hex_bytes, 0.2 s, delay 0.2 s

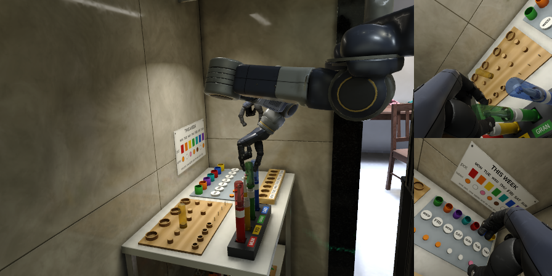R 185 241 1281, 0 100 0, -93 0 37, 50, tips 15 15 124, 23 79 125, 7 79 125, -10 40 66, -21 39 60. L 123 327 936, -8 96 -25, 93 -2 -36, 10, tips 15 -29 124, 17 -63 126, 7 -45 62, -10 -43 56, -22 -42 51. Base. Camera 545, -1 23 97, 100 6 0

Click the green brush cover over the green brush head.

7FF7F97FD8008008007B1800800800800800800800800800800800800800800800825803895800800800FFF800800800800800800800800800800800800800800800800800800
